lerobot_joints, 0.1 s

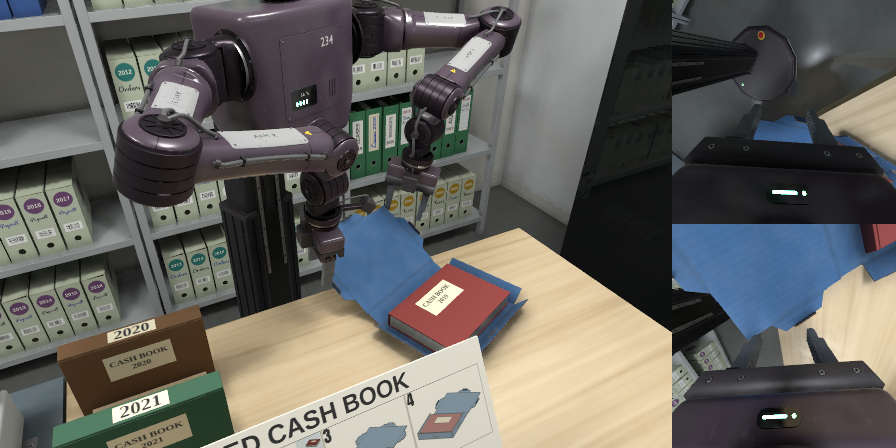R joints 88 46 -109 134 -73 -5 111, 260 -137 97, -17 5 -98, 89 -41 -17, 64. L joints 87 48 -109 134 -74 -6 109, 260 144 97, -17 -5 -98, 89 41 -18, 65. Torso joints 823. Base. Camera 821 -669 693, -58 61 -54, 74 68 -3
{"right_j1.pos": 88.3, "right_j2.pos": 45.8, "right_j3.pos": -109.5, "right_j4.pos": 133.8, "right_j5.pos": -73.4, "right_j6.pos": -5.5, "right_j7.pos": 110.6, "right_grip.pos": 58, "left_j1.pos": 87.5, "left_j2.pos": 47.9, "left_j3.pos": -108.7, "left_j4.pos": 134.2, "left_j5.pos": -74.1, "left_j6.pos": -5.6, "left_j7.pos": 108.9, "left_grip.pos": 59, "t1.pos": 822.6, "forward.pos": 0.0, "left.pos": 0.0, "turn_left.pos": 0.0}

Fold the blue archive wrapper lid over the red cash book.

{"right_j1.pos": 98.5, "right_j2.pos": 44.3, "right_j3.pos": -107.4, "right_j4.pos": 132.7, "right_j5.pos": -74.4, "right_j6.pos": 3.9, "right_j7.pos": 113.2, "right_grip.pos": 60, "left_j1.pos": 98.0, "left_j2.pos": 46.2, "left_j3.pos": -107.0, "left_j4.pos": 133.3, "left_j5.pos": -75.3, "left_j6.pos": 3.6, "left_j7.pos": 111.8, "left_grip.pos": 60, "t1.pos": 823.1, "forward.pos": 0.0, "left.pos": 0.0, "turn_left.pos": 0.0}
